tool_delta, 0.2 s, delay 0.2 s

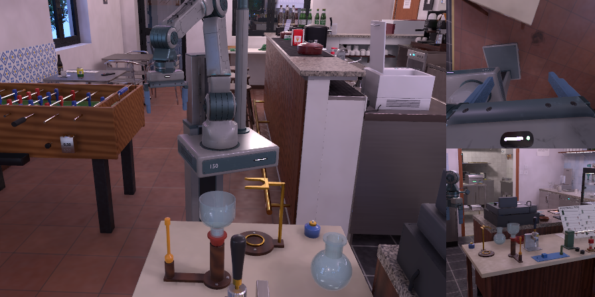R -182 310 1245, 0 100 0, -93 0 -37, 110. Base. Camera 1449, 0 34 94, 100 -1 0

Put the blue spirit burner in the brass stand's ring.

R502500501500500500500 B558500501
